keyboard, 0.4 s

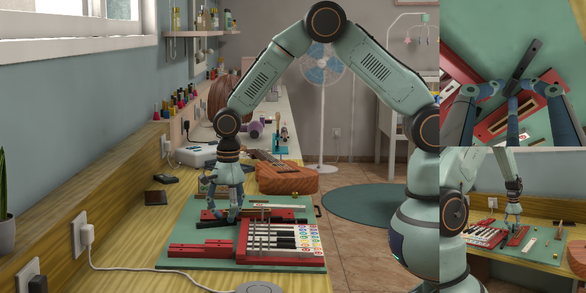R 19 484 1488, 0 100 0, -27 0 96, 31, tips 0 -24 147, 20 12 146, -20 12 146. Base. Camera 521, 0 20 98, 100 1 0

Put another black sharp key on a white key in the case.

> f2 s1 x11 thumb 0 5 0 index -4 -3 0 middle 5 -2 0
